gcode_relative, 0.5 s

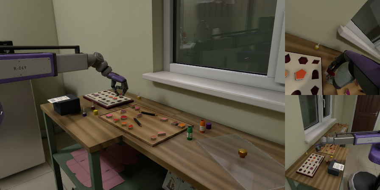R 695 357 76, 4 -2 -100, 94 -33 4, 16, tips 16 32 122, 24 64 122, 7 61 123, -8 30 75, -18 31 67. Base. Camera 307 -787 429, 40 87 -29, 90 -43 -3

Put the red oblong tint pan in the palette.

G91 G1 X6.6 Y105.6 Z-4.8 A-0.1 B0.4 C19.5 S1.0
